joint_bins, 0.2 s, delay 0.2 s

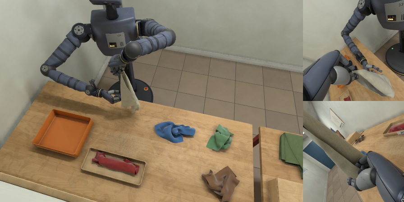R joints 58 50 -87 112 28 8 119, 455 12 173, -27 95 -12, 96 28 0, 6, tips 15 32 125, 16 61 125, 6 44 75, -10 40 66, -22 39 59. L joints 116 18 -85 59 141 -100 -64, 504 37 453, 0 0 -100, 51 86 0, 0, tips 14 -41 125, 23 -51 126, 4 -48 126, -12 -47 122, -27 -49 109. Torso joints 680. Base. Camera 1193 130 1219, -53 5 -85, 11 99 -1

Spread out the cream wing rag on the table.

128 128 128 128 128 128 128 14 128 128 128 128 128 128 128 128 128 128 128 128 128 128 128 128 128 128 128 128 128 128 0 128 128 128 128 128 128 128 128 128 128 128 128 128 128 128 128 128 128 128
